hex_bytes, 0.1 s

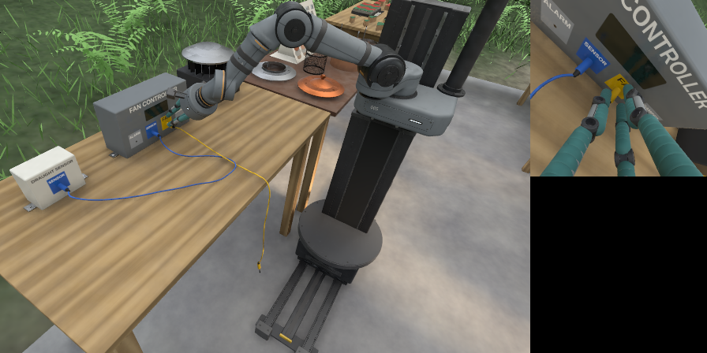R -271 581 923, -64 66 40, -57 -75 33, 23. Base. Camera 1477, 6 66 75, 100 -8 0

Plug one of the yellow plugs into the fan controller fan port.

7FA7E27BC80E807805D2C800800800
